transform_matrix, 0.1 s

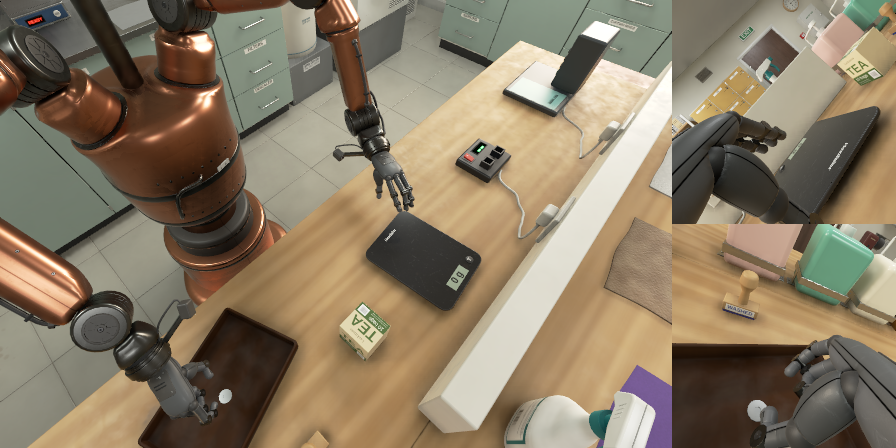R 650 -279 63, 17 34 -92, 90 -43 0, 23, tips 14 15 91, 13 64 92, 6 37 61, -8 34 54. L 618 242 67, 52 -24 -82, -77 29 -58, 81, tips 13 20 99, 17 -85 105, 3 -89 105, -11 -90 102. Camera 857 -185 692, -39 39 -83, 72 69 -1
right matrix: 0.393 0.905 0.165 0.650 0.837 -0.426 0.343 -0.279 0.380 0.004 -0.925 0.063; gripper: 0.023; thumb: 0.014 0.015 0.091; index: 0.013 0.064 0.092; middle: 0.006 0.037 0.061; ring: -0.008 0.034 0.054
left matrix: -0.375 -0.765 0.523 0.618 -0.927 0.287 -0.243 0.242 0.036 -0.576 -0.817 0.067; gripper: 0.081; thumb: 0.013 0.020 0.099; index: 0.017 -0.085 0.105; middle: 0.003 -0.089 0.105; ring: -0.011 -0.090 0.102

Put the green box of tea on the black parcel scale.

right matrix: 0.393 0.905 0.163 0.636 0.837 -0.425 0.343 -0.278 0.380 0.001 -0.925 0.105; thumb: 0.014 0.014 0.091; index: 0.014 0.064 0.091; middle: 0.006 0.037 0.062; ring: -0.008 0.034 0.055
left matrix: -0.318 -0.817 0.481 0.633 -0.944 0.224 -0.243 0.216 0.090 -0.531 -0.843 0.102; thumb: 0.012 0.011 0.103; index: 0.017 -0.089 0.104
